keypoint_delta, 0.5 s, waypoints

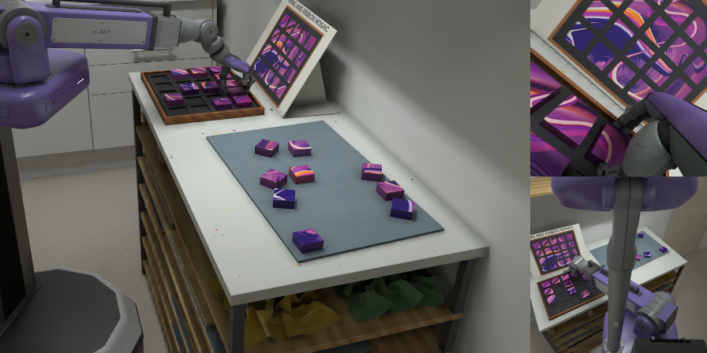R -48 788 1896, 0 100 0, 94 0 35, 44, tips 16 16 122, 24 75 123, 7 75 123, -8 29 64, -17 31 56. Base. Camera 827, 3 50 87, 100 -5 0

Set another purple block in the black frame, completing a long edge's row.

R500491500513500505486501494t501524494i499487498m499487497r500500499l501500501 B500500500
